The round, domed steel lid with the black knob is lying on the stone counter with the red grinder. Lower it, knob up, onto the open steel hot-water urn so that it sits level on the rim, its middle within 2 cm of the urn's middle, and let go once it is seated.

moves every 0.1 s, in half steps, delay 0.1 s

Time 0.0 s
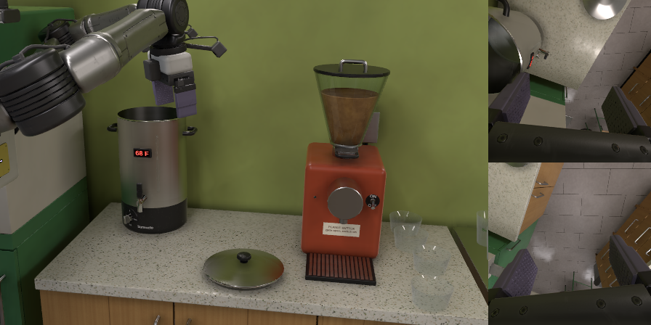C518 R468558519509599511552505414094e429536444 L444560650512599498511496401094e364540674

hold
L503504500
L510516502502500499500
L524540503503500497500
L538568504507500496500e528538511
L551596501509500495500e539558514
L560620496509502492500e541570515
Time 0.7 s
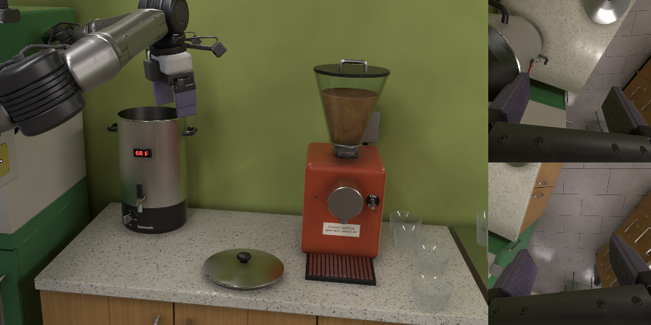C518 R468558519509599511552505414094e429536444 L449570650513599501511500401094e369547676

L565638490509504489500e549582511
L564654477511508485500e551592507
L560664459509512482500e546606505
L553668442506516479500
L543662424503518476500
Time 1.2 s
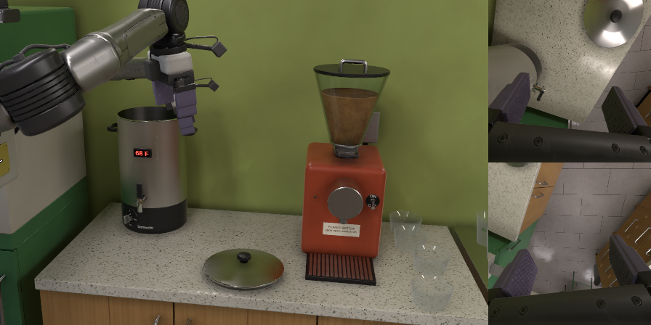C518 R468558519509599511552505414094e429536444 L465608645525597507505506400094e381572677

L531652410501520476500
L518636401495522475500
L508616396492522475500
L498594399492522478500
L492572407490518482500
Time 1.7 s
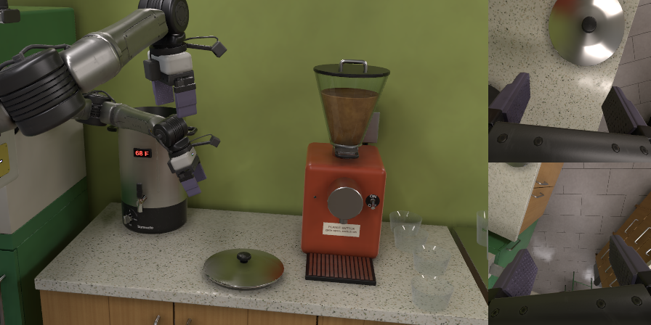C518 R468558519509599511552505414094e429536444 L471643621545589499488504401094e386599672

L490552424490514485500
L493534446492510488500
L494518468
L498506488497504497500
hold
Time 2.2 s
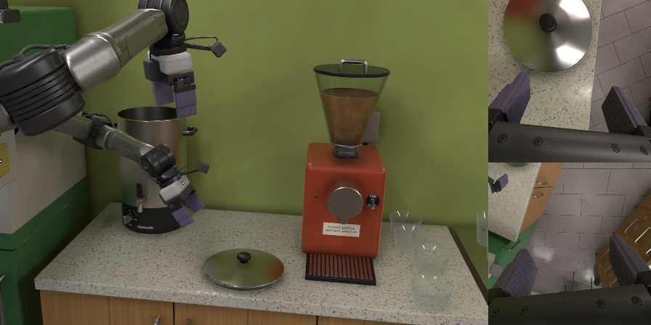C518 R468558519509599511552505414094e429536444 L469653606553584489479500402094e386608668

L501500502500500500500
hold
L506502500
L528512508
L556524513
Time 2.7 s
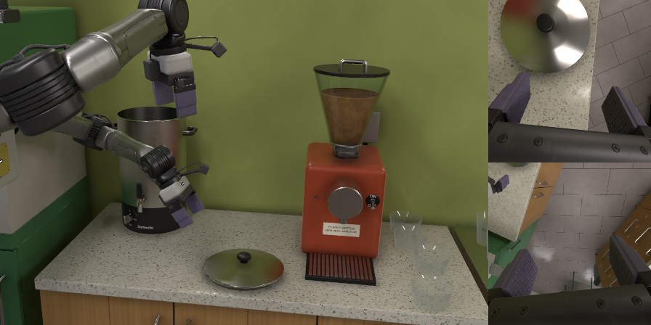C518 R468558519509599511552505414094e429536444 L469653606553584489479500402094e386610667

L581538515
L595546519
L602552521
L600554522
L595556519
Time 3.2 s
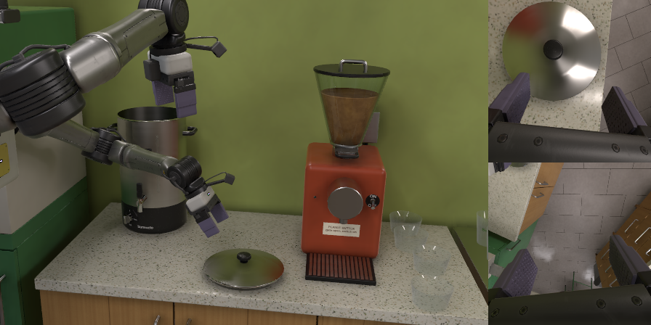C518 R468558519509599511552505414094e429536444 L492664611553584488479500402094e398621656

L584558518
L561556513
L536548509
L515528505
hold
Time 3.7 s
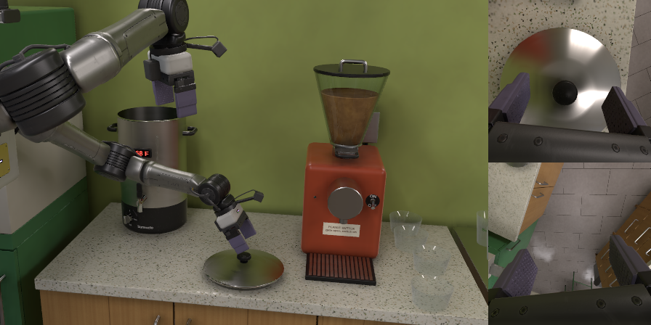C518 R468558519509599511552505414094e429536444 L508678614553584488479500402094e407627645

hold
hold
L500516500500500500481
L500532500500500500466
L499540498
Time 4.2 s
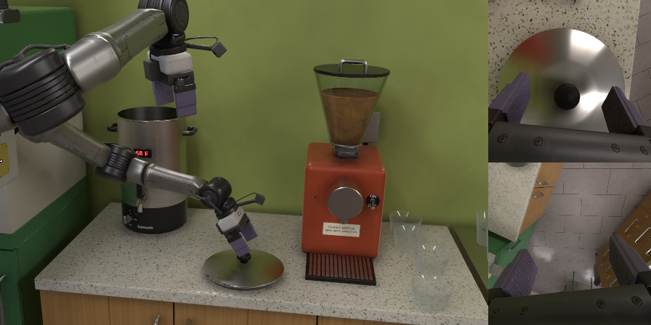C518 R468558519509599511552505414094e429536444 L508680614553584488479500402094e407628644

L499534498500500500460
L500528500500500500460
L501522502500500500460
L502512499500500500460
L500504500500500500460
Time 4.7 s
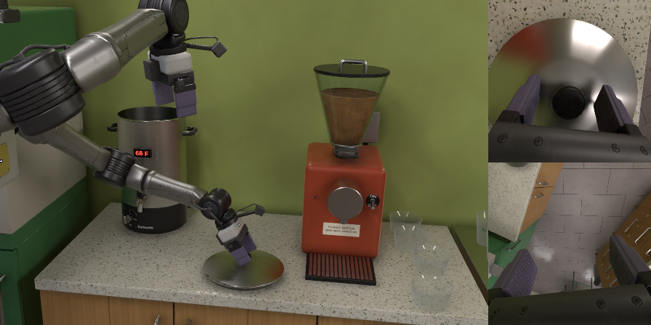C518 R468558519509599511552505414094e429536444 L508687614553584488479500402062e407630642

L500498500500500500460
L500498500500500500460
L500498500500500500490
R500492500e500492500 L500492500500500500490e501490502
R500480500e500480500 L500480500500500500490e501478502
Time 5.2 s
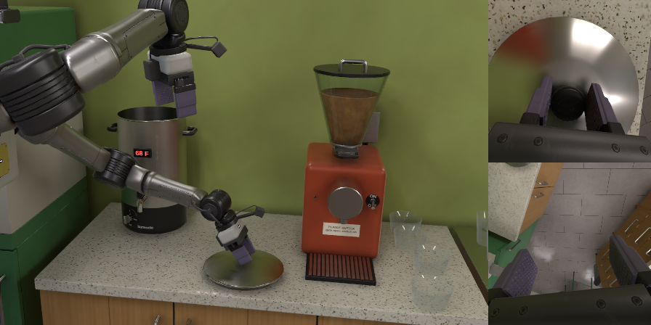C518 R468558519509599511552505414094e429536444 L508688614553584488479500402043e407630642

R500466500e500466500 L501464502e501464502
R501456502e500458500 L501452502e500456503
R500446500e500450503 L501442502e500450506
R500446500e498450501 L500442500e500452506
R500452500e498454501 L500448500e500454503
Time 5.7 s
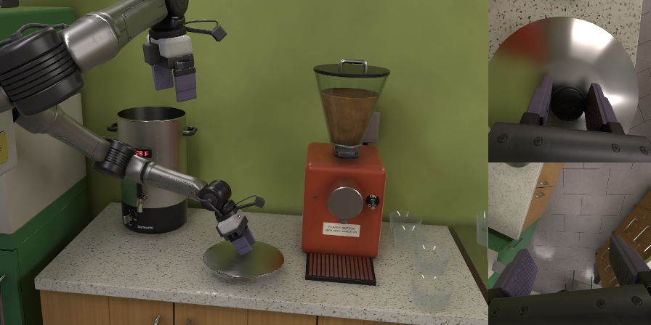C518 R468547519509599511552505414094e429525444 L508677614553584488479500402043e407619643

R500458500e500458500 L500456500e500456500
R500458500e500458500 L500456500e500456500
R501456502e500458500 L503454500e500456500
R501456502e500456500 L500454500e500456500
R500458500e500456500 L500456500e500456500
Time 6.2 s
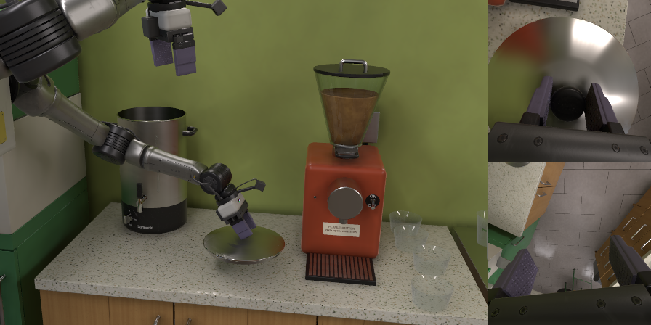C518 R468535519509599511552505414094e429514445 L508665614553584488479500402043e407608643

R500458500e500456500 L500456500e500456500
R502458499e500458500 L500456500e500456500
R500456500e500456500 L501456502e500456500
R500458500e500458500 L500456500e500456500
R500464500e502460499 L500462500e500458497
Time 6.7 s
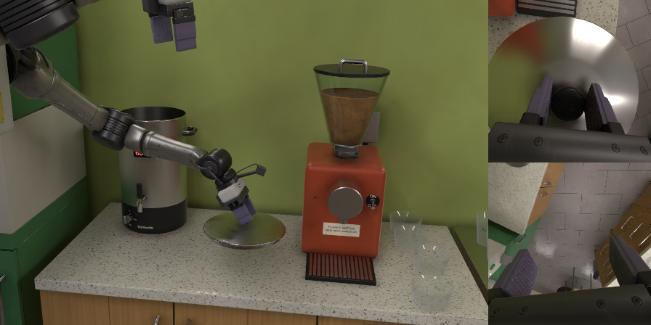C518 R468524519509599511552505414094e429503444 L508654614553584488479500402043e407597643

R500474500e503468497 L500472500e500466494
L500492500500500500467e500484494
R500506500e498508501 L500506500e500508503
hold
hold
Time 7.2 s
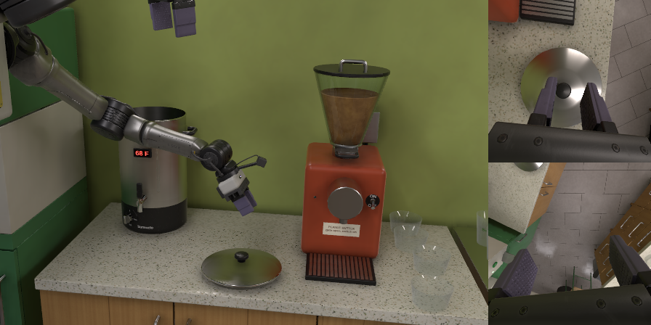C518 R468522519509599511552505414094e429500444 L508651614553584488478500402033e407594643

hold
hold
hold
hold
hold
